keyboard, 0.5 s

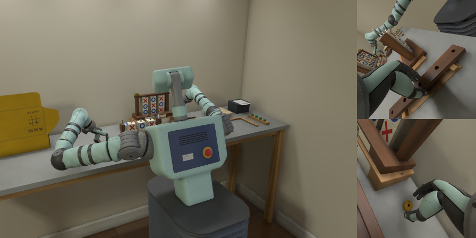R 26 689 2022, 0 100 0, -72 0 69, 41, tips 13 12 105, 18 66 106, 4 66 105. L -391 697 1489, 0 100 0, -87 0 -48, 24, tips 13 -20 106, 18 -56 106, 4 -56 107. Base. Camera 1526, 1 34 94, 100 -2 0

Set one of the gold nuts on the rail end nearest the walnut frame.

R> x1 L> r27 q3 x15 thumb 1 -5 -3 index -1 3 -2 middle 0 1 -1
